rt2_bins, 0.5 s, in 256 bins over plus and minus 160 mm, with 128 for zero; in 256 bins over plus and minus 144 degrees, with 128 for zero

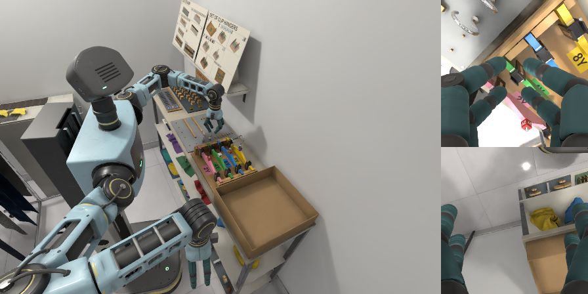R 290 -375 215, 0 0 -100, 0 100 0, 112, tips 19 -66 131, 19 66 131, -19 66 131, -19 -66 131. L 464 296 154, 0 -1 -100, 89 -47 1, 16, tips 18 16 131, 19 -16 131, -19 -16 132, -19 16 131. Base. Camera 260 -618 874, 20 71 -67, 98 -20 7

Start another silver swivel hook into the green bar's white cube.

0 128 129 128 128 128 128 0 128 128 128 128 128 128 128 128 128 128 128 128 99 177 95 128 128 158 218 128 128 128 128 128 128 128 128 128 128 128 128 128 128 128
